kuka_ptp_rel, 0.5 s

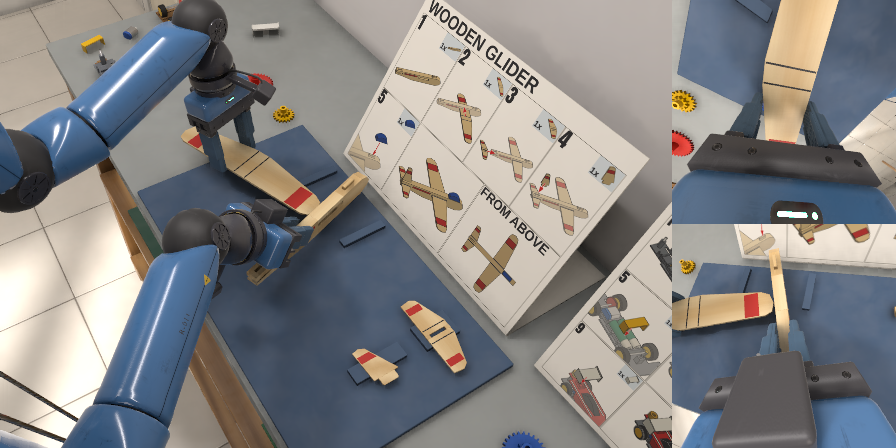R joints -48 5 87 -28 -50 38, 500 135 64, 71 27 -65, 34 -94 -1, 17. L joints 20 13 89 8 -103 92, 498 339 57, 4 -13 -99, -94 -34 1, 57. Torso joints 706. Base. Camera 217 -419 811, 35 55 -76, 85 -53 0

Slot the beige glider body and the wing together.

R: GRIP(0.2)
L: PTP_REL {A1 -2.61, A2 0.05, A3 -0.09, A4 0.00, A5 0.38, A6 2.58}
L: GRIP(46.8)
